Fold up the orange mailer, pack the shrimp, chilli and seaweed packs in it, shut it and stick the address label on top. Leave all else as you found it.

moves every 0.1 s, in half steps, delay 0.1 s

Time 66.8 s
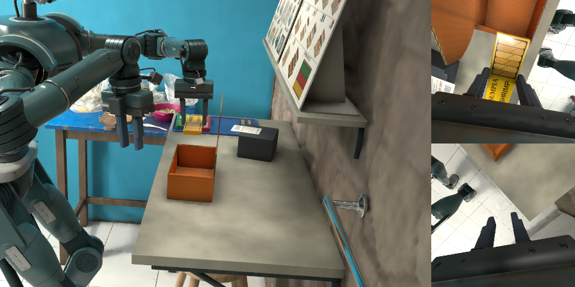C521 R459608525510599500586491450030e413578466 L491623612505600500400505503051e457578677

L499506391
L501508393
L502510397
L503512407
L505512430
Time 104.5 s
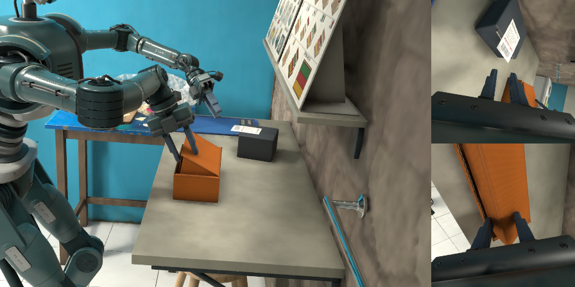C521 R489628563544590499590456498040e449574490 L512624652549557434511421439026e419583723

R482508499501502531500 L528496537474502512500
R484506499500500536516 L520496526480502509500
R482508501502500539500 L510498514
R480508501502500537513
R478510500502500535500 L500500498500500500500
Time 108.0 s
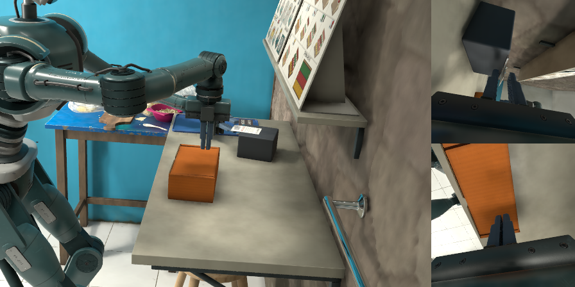C521 R501621567500600500600500497003e459571504 L525632646561500421500400500019e420617709

hold
L500500500500500500496
hold
L500500500500500500497
hold
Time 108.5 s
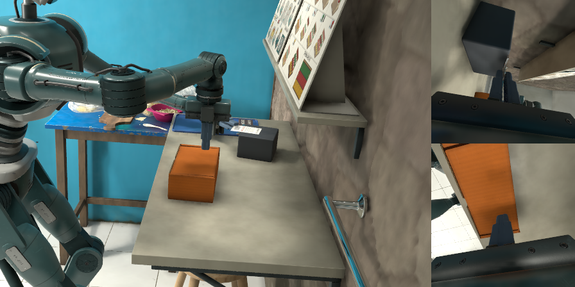C521 R501621567500600500600500497000e459571504 L525632646561500420500400500000e420617709

hold
hold
hold
L498496500502500500500
L494488497
L486474488504500503500
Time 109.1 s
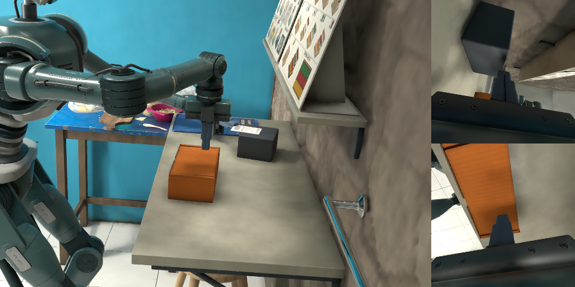C521 R501621567500600500600500497000e459571504 L524631646561501421500400499000e420616710

L478464474507500505500
L469464454507500505500
L462470437507498507500
L451480425507496505500
L444486422505494505500
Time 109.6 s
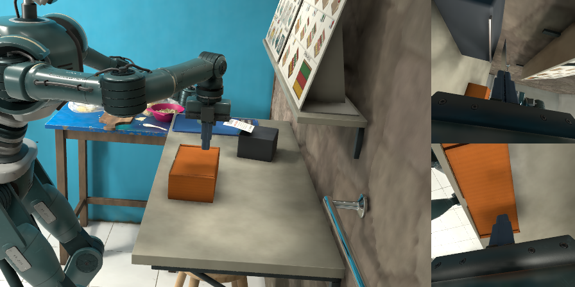C521 R501621567500600500600500497000e459571504 L513623630562510422506400492000e418608716

L440494421503492505500
L439498423504490503500
L437500423506490503500
L437500423505490505500e527496482
L440500421503490505500e531514471
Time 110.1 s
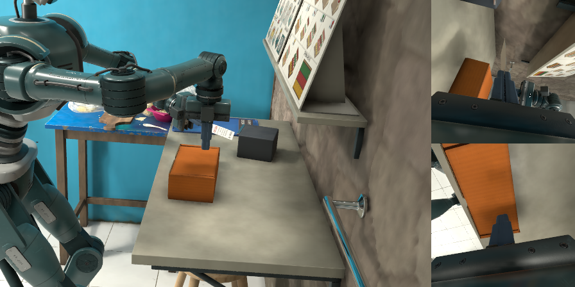C521 R501621567500600500600500497000e459571504 L498622611568514428510401490000e423604715

L444502420504490503500e539524460
L455504418504492503500e547528445
L466506411502494502500e552534431
L482508412
L493510416
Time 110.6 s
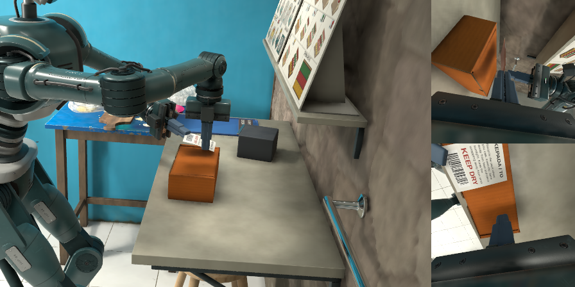C521 R501621567500600500600500497000e459571504 L487623588572517433513401489000e435612699

L498508437
L498506459
L499502480
L501500494
hold
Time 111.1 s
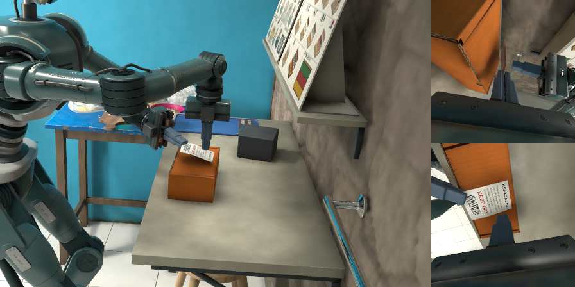C521 R501621567500600500600500497000e459571504 L487624578572517433513401489000e439616689

hold
R504508513500504500500 L500504500
R510520528 L498510502
R513532534500504500500 L497516504
R513540531500506500500 L497520504502502500500
R507536517 L498518502
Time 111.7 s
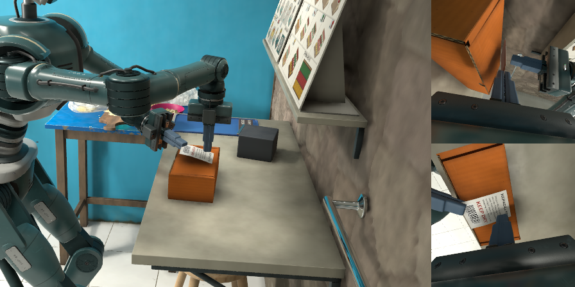C521 R503626572500600500600500494000e462573510 L486627578572517433513401488000e438617690

R501528506 L500514500
R500520500
R500518500
R500518500 L500498500
R500516500e500498498 L500496500
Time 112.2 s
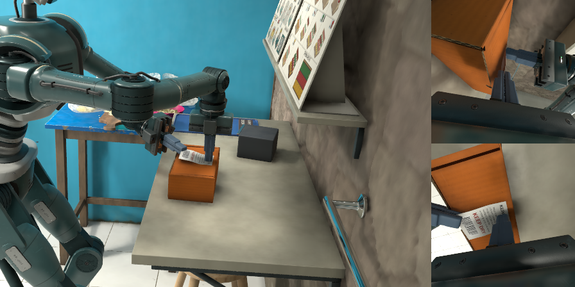C521 R503632574500600500600500493000e462576511 L486629578572518433513402488000e437618690

R500516500e500498500
L498498500498500500514
hold
hold
hold
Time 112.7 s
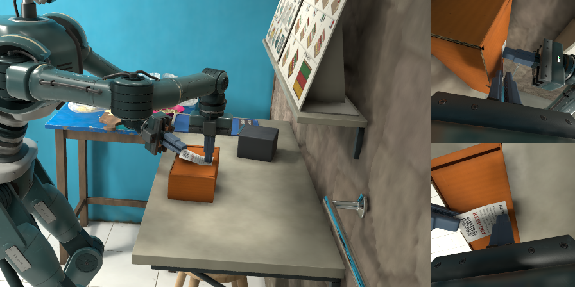C521 R503632574500600500600500493000e462575511 L486628578572517433512401488015e437618690

hold
hold
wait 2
L504500501
hold
L504502501
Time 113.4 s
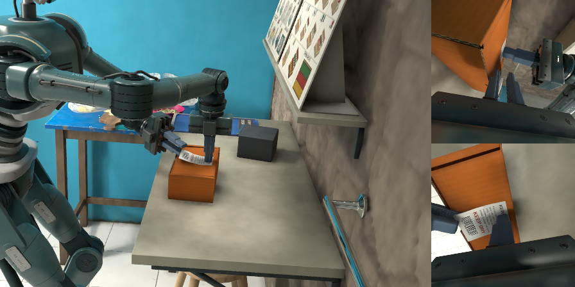C521 R503632574500600500600500493000e462575511 L486628578572517433512401488015e437618690

hold
hold
L492498509
L483496519500502500503
L474494534500504500500
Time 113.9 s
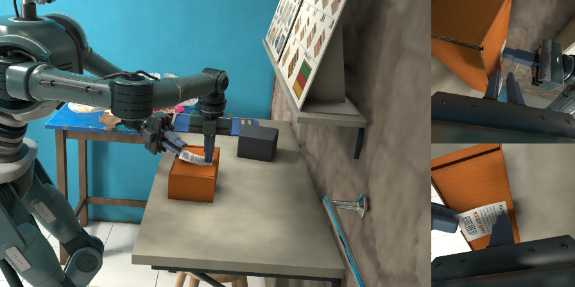C521 R503632574500600500600500493000e462575511 L484628580572517432512401488016e436618692

R500514500 L472492548500508500511
R500506500 L480492564500520500500
R500498500500500502510 L490490575500528502514
R494486499500500500507 L501486581502530502500
R488476502500500498516 L509482582502528500518
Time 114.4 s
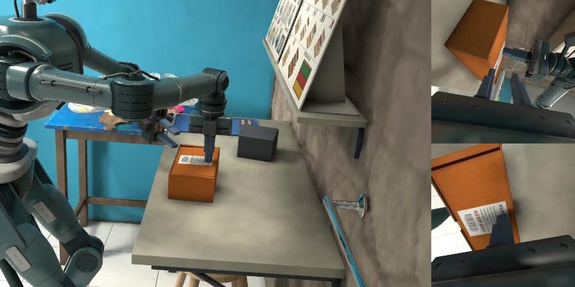C521 R503632574500600500600500493004e462574511 L480626596560518422511402486040e425605713

R473480504 L517482582502524500500
R459492505498500498519 L522480578502522502511
R452504507499500496500 L518482564504518503500
R454512507501500494500 L511488544502512500500
R471522505501500496500 L506494523
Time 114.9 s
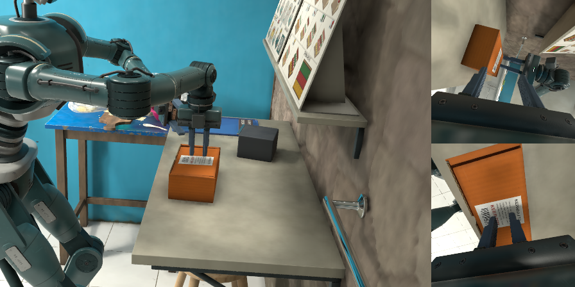C521 R494629575503600500600497493023e460573506 L484621616543521412509402481060e416591723

R488526502 L501500506500502500500
R498524502
R500516500
hold
hold
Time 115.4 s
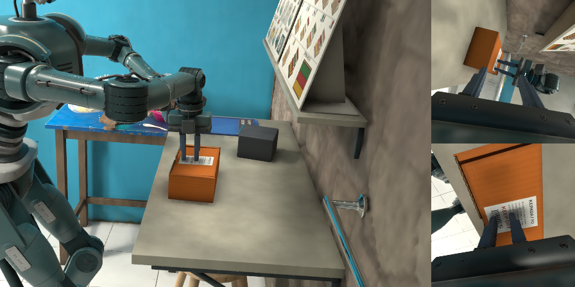C521 R491633575504600500600496493023e460575506 L484621618542520411508402481060e416591723

R500504500
R500492498500500500505
R496472487
R492454472500500500515
R484452447
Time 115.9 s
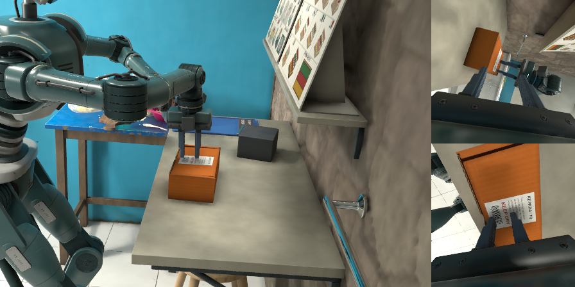C521 R490626571504600500600496493039e458573503 L484621618542520411508402481060e416591723

R478456424500500502514
R474458411499500504500
R472460408499500504516
R470460408
R470460408499500504515
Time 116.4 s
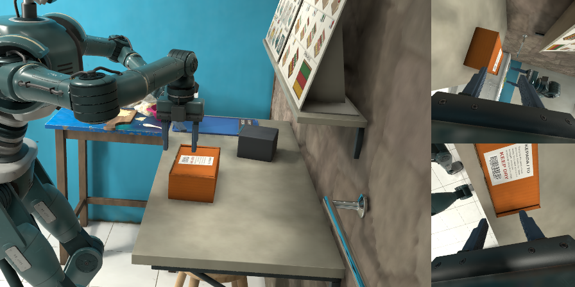C521 R482615547502600500600498493068e444569485 L484621618542520411508402481060e416591723

R472462410
R475466415499500504508e435490453
R480472434
R485480455
R493490479
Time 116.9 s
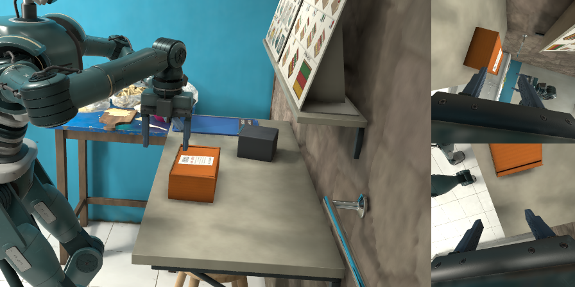C521 R477608529500600500600500493080e429568474 L484621618542520411508402481060e416591723

R499498494
hold
hold
hold
hold
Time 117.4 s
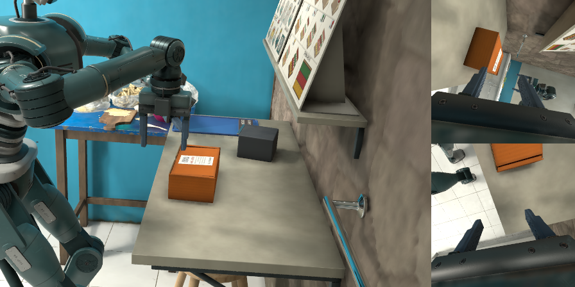C521 R477607529500600500600500493080e428568473 L484621618542521412508402481060e416591723

hold
hold
hold
hold
hold
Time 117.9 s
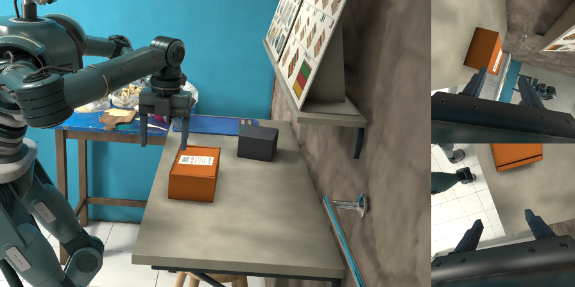C521 R477607529500600500600500493080e428568473 L484621618542521412508402481060e416591723

done
